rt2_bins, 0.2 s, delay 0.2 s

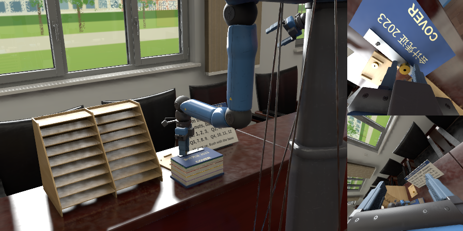R 589 -87 1356, 49 70 -51, 25 -68 -69, 94. L 341 397 884, 0 0 -100, -90 43 0, 38. Base. Camera -1108 517 1509, 95 -5 -30, -6 -100 -3

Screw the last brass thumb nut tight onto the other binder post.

0 128 128 128 128 128 128 0 132 128 138 128 129 164 160 128 128 128
